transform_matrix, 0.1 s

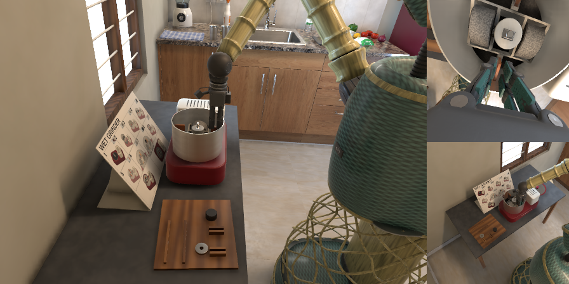R 605 -192 226, 1 1 -100, -6 -100 -1, 16. Base. Camera 651 792 803, -3 -83 -56, -100 1 5
matrix: 0.998 -0.057 0.009 0.605 -0.058 -0.998 0.009 -0.192 0.008 -0.010 -1.000 0.226; gripper: 0.016
base: 0.000 0.000 0.000

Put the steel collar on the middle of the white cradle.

matrix: 0.998 -0.061 0.033 0.606 -0.062 -0.998 0.012 -0.183 0.032 -0.014 -0.999 0.269; gripper: 0.017
